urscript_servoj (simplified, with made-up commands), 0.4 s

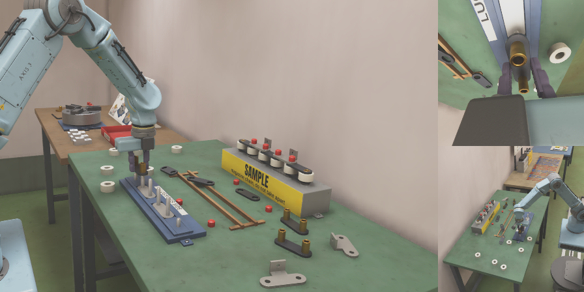R joints -32 34 -6 104 -8 49 102, 510 235 73, 1 0 -100, -100 2 -1, 29. Torso joints 530. Base. Camera 133 -800 454, 50 82 -28, 86 -50 5
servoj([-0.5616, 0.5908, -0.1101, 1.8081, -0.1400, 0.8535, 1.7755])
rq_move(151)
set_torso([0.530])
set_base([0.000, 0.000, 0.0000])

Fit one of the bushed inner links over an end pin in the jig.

servoj([-0.5597, 0.6076, -0.1080, 1.8154, -0.1286, 0.8249, 1.7802])
rq_move(253)
